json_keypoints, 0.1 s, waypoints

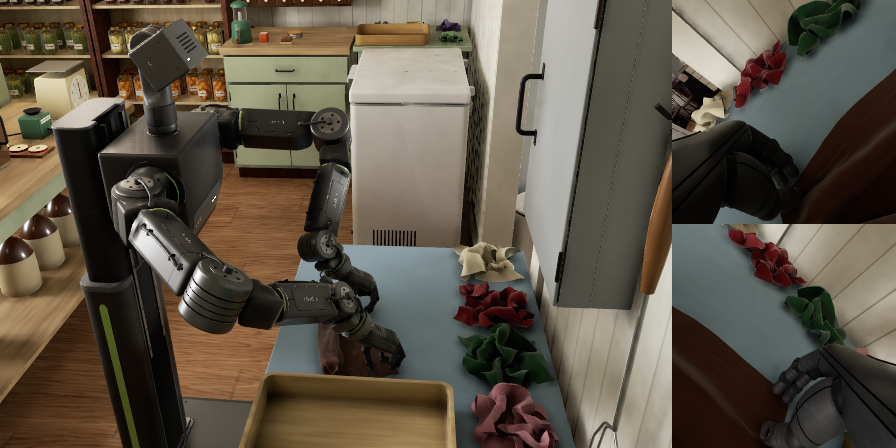R 530 -195 778, 0 0 -100, 96 26 0, 27, tips 13 20 104, 20 59 105, 6 59 105, -8 34 56, -18 33 50. L 473 -5 778, 0 0 -100, -96 -27 0, 8, tips 12 -29 104, 20 -50 106, 5 -50 105, -8 -33 55, -18 -33 50. Base. Camera 596 -1252 1675, -13 87 -47, 99 13 -3
{"right": {"points": [529.5, -195.6, 897.8, 507.4, -201.4, 777.7, 552.5, -189.1, 777.9], "thumb": [12.5, 19.6, 104.2], "index": [20.1, 59.1, 105.1], "middle": [5.6, 58.8, 105.0], "ring": [-7.9, 34.0, 55.5], "little": [-17.6, 33.1, 49.9]}, "left": {"points": [472.3, -5.6, 897.6, 459.3, -9.2, 777.6, 486.0, -1.5, 777.7], "thumb": [12.4, -29.3, 104.3], "index": [20.2, -49.7, 105.5], "middle": [4.9, -49.7, 105.2], "ring": [-7.9, -33.5, 55.0], "little": [-18.0, -33.3, 49.9]}, "base": [0.0, 0.0, 0.000]}

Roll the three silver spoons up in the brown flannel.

{"right": {"points": [527.0, -196.7, 905.6, 502.7, -202.7, 785.4, 552.5, -189.1, 785.8], "thumb": [12.5, 17.8, 104.1], "index": [20.1, 61.4, 105.1], "middle": [5.6, 61.0, 105.0], "ring": [-8.0, 34.1, 55.6], "little": [-17.6, 33.1, 50.4]}, "left": {"points": [471.2, -6.3, 905.2, 453.2, -10.8, 785.2, 489.1, -1.1, 785.2], "thumb": [12.5, -23.6, 104.3], "index": [20.0, -55.1, 105.3], "middle": [4.9, -54.0, 105.2], "ring": [-7.9, -33.4, 55.0], "little": [-17.6, -33.3, 49.0]}, "base": [0.0, -0.1, 0.000]}
